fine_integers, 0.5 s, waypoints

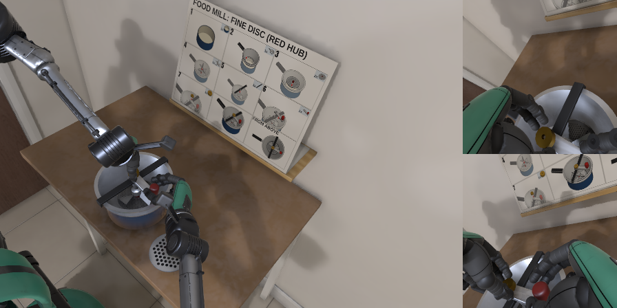R 427 -71 151, -14 90 -42, 99 16 0, 16, tips 15 30 124, 24 61 125, 7 61 125, -10 41 65, -21 39 59. L 424 0 154, 0 -2 -100, -58 -81 1, 30, tips 15 -24 124, 24 -69 125, 6 -69 125, -10 -40 66, -22 -39 60. Base. Camera 152 -478 804, 55 39 -74, 65 -75 10
42692,-7073,15124,-13777,-16112,-8822,1598,1519,3037,12417,2401,6138,12536,668,6132,12540,-978,4073,6472,-2123,3911,5876,42450,12,15381,29787,-9526,112,3002,1512,-2415,12427,2355,-6916,12512,633,-6917,12527,-987,-3995,6579,-2162,-3861,5976,0,0,0

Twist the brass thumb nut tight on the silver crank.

42683,-7079,15130,-13778,-16110,-8821,1419,1498,3177,12468,2403,6199,12536,659,5992,12485,-984,4078,6391,-2098,3913,5890,42271,-41,15062,30366,-7834,-26,772,1604,-3617,12249,2270,-6289,12431,636,-6115,12362,-987,-3995,6479,-2062,-3961,5877,-8,12,-2
